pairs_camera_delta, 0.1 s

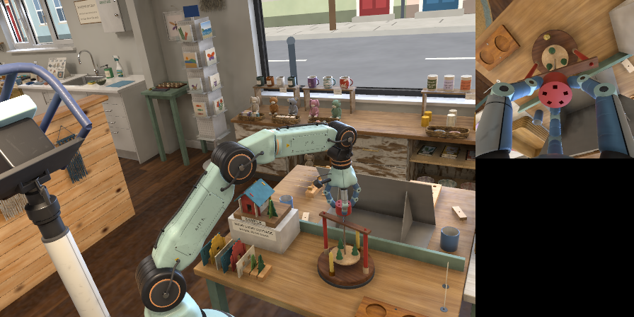R 344 155 1273, 15 90 42, 12 -44 89, 44, tips 0 -29 146, 26 16 146, -26 16 146. Base. Camera 987, -14 -90 -42

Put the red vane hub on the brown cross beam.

position x=+1 y=+4 z=+2 grip=-15 thumb thumb_x=+0 thumb_y=+10 thumb_z=-3 index index_x=-15 index_y=-6 index_z=-6 middle middle_x=+16 middle_y=-7 middle_z=-6 | base forward=+0 left=+0 turn_left=+0.0
